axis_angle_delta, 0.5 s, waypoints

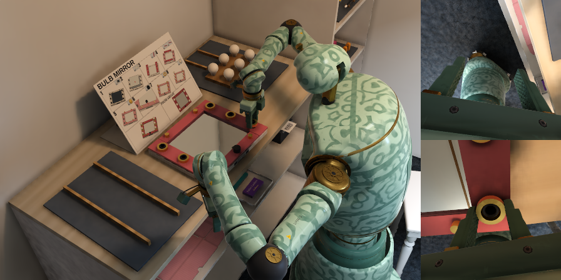R 407 -223 836, -1 0 -100, -28 -96 0, 38. L 425 314 930, 1 0 -100, 49 -87 1, 72. Base. Camera 172 1141 2029, 21 -70 -68, -97 -24 -5

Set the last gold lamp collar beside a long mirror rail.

right position: 0.0 0.0 -0.9; rotation: -0.03 -0.99 0.16 0.2; gripper: 2.8
left position: 0.0 0.0 0.0
base: 0.0 0.0 0.0
